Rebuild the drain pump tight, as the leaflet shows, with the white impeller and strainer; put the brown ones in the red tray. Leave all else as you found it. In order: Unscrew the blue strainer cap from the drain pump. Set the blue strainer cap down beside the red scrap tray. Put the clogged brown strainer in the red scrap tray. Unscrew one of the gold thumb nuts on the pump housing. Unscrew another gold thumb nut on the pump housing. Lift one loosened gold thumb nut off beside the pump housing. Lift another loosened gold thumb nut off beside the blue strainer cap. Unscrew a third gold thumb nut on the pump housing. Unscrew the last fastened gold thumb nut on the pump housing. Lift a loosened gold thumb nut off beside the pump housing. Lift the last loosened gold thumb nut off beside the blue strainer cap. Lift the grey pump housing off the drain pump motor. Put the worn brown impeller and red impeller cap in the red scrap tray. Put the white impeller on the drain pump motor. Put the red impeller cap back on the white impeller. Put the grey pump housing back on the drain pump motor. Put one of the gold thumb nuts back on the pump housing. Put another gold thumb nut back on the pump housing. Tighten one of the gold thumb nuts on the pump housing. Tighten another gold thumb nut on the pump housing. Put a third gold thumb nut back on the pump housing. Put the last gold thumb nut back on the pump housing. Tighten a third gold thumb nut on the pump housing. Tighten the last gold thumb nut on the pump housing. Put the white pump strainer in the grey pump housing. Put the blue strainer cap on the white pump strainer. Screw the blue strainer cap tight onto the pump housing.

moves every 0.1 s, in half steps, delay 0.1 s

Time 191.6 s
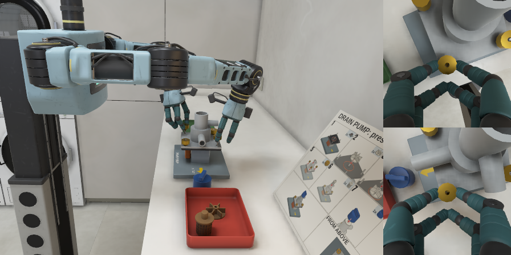C520 R531589468475597506523500597019t518483630i519518631m481506626r481496626e488527414 L495589496524597491465500406018t519518630i519483630m481496625r481505625e474534576

R496512499i501465479 L499512499t500474487
R497512497m500481488 L499512499i500542471r500475483
R497512497i501465479 L499512499t500474488i500541471r500476483
L499508499m500524482
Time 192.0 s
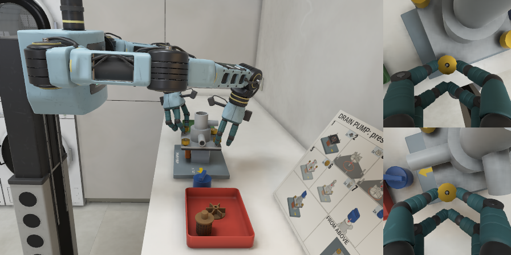C520 R531592468475597506523500597019t518483630i519518630m481506626r481496626e488528414 L495591496524597491465500406018t518518630i519483630m481496626r481505625e474535576

hold
R497498497t501521491m500480487 L499498499
Ri500464478r500521486
hold
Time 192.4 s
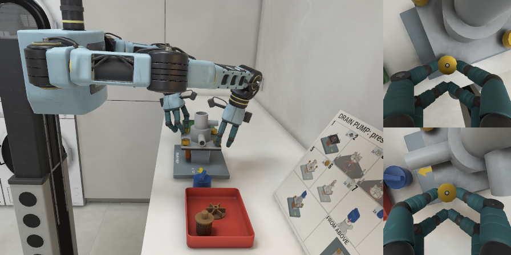C520 R531592468475597506523500597019t518482630i519518630m481506626r481496626e488529414 L495592496524597491465500406019t518518630i519483630m481496626r481505626e474536576

hold
hold
hold
R494500492500540500500 L501500504500540500500
R490500485501574501500 L504500510500572500500t500475488i500540472m500524483r500476484
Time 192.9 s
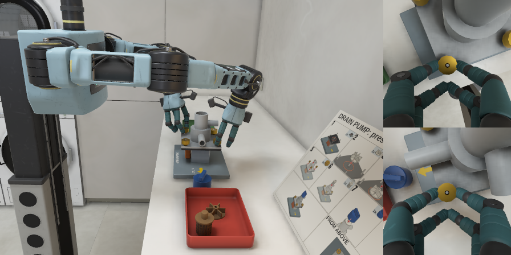C520 R531592468475597506523500597019t519482630i519518630m481506626r481496626e488529414 L495592496524597491465500406019t518518630i519483630m481496626r481505626e474536576

R490500487501568501500 L504500510500566500500
R491500492501538501500 L501500504500536500500
L500500500
Ri500465479r500520487 L499500499500504500500
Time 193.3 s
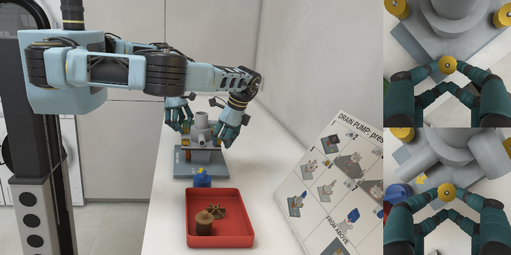C520 R531592466478597514555500583019t519482630i519517630m481506626r481496626e487529406 L496592497520597484436500423019t518518630i519483630m481496626r481505626e471535581

R496500499
hold
Rt500516494i500472486m500485491r500516491 Lt500480492i500533481m500519488r500481488
Rt500506498i500490496m500495497r500506497 Lt500493498i500512496m500507497r500493497
Rt500499500i500501500m500501500r500499500 Lt500501500i500499500m500499500r500501500
Rt500497500i500503500m500502500r500497500 Lt500502500i500498500m500498500r500502500
hold
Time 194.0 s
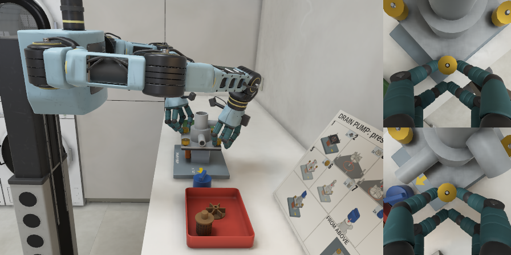C520 R531592466478596515557500582023t519481630i519520630m481508627r481495626e487529406 L496592497520597483435500424022t518520630i519481630m481494627r481507626e471535581

hold
Rt500501500
Rt500502500 L493500502
R494498500 L492500503
R483498509500498500500 L505500491
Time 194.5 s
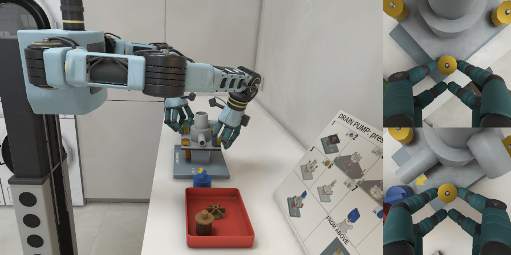C520 R530593466478596515556500583025t519480630i519521630m481509627r481493626e487529406 L496593498520597483435500424024t518521630i519480630m481493626r481508626e471535581

R472498515 L524498478
R470500505500498500500i500499500 L531498485
R480500486m500505501r500495501e497494480 L523498505
R511500466t500499500m500508503r500490503e498494490 L492498531t500499500m500493502r500507502
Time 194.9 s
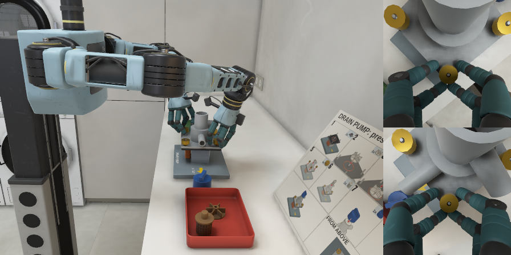C520 R527593467478597514555500583024t519481630i519521630m481509627r481493626e486529405 L500593496519597483435500424024t518521630i519480630m481493626r481508626e472536579

R540498461t500498501m500509504r500489504 L461498543t500500501i500500501m500490503r500509503
R555498483m500507503r500492503 L444500524
R544500518i500489498m500504501 L453502491t499493499m500495502r500504502e504496496
R502500544i500491499 L491502458t500494499
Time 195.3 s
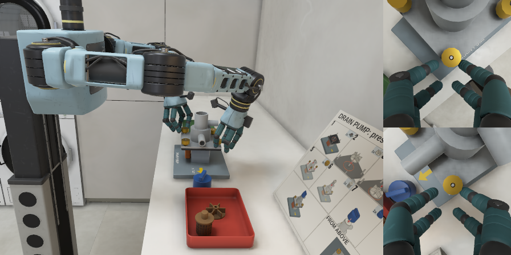C520 R533593463478596515555500583029t519479631i519524631m481518630r481482630e486528405 L494592500520597483435500424026t518522631i519480631m481484629r481516629e468535584

R461500546i500498500m500502500r500498500 L530500449t500499499i500499500m500497501r500503501
R441500515r500498501 L548498474t500501500m500497501
R450500483t501507499 L541498509i500507498
R494498455t500506498i500501500 L502498544
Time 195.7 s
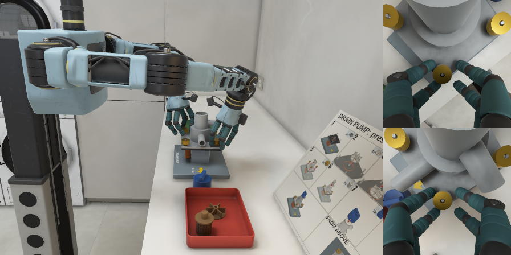C520 R528593468478597514555500583027t519477632i519520631m481520630r481480630e487529408 L499593494519597484435500424027t518520631i519476632m481482630r481519630e473535578

R535498456500500500500t500501499i500501500m500501500r500499500 L466498553i500501500m500498501r500502501
R553498482m500501501 L445500525
R543500516t500499501i500491499 L455500490
R501500542i500493499e509496542 L492500456t500496499
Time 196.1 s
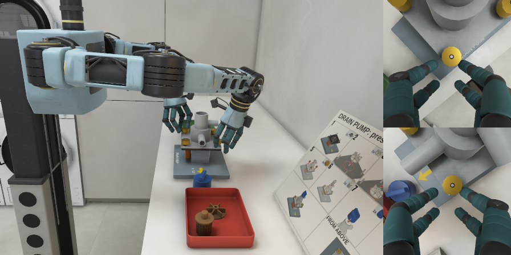C520 R533593464478596515555500583029t519479630i519524631m481520631r481479631e486529405 L494593500520597483435500424028t518523631i519479631m481480631r481520631e468535584

R460500545i500498499m500501500 L530500449t500499500m500499500
R442498517t500501500 L548498474
R450500483t501507499i500501500 L541498509t500501500i500507499e499492504
R494498458 L505498544i500505499
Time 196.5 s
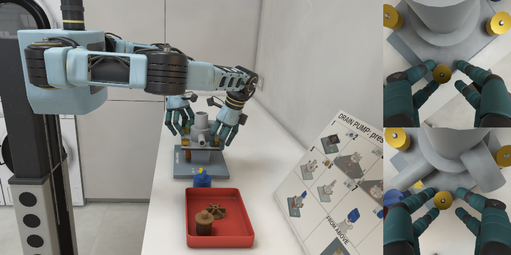C520 R528593468478597514555500584028t518477632i519521631m481521631r481479631e487528408 L498593494519597484435500424029t518521631i519476632m481479631r481521631e473536578

R533498454t500501499 L466498553i500502499r500501500
R553498482 L445500525
R543500516t500499500i500491498 L455502490t500494499
R501500542i500493499 L492502456
